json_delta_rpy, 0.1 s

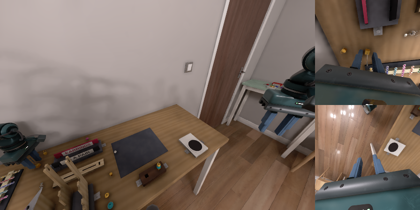R 350 -373 300, 1 0 -100, 42 91 1, 31. L 435 581 34, 0 0 -100, -99 -15 0, 28. Base. Camera 119 -4 537, 86 -3 -52, -4 -100 0

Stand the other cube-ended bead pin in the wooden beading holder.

{"right": {"grip": 0.29}, "left": {"position": {"x": 0.0, "y": 0.0, "z": -3.7}}}
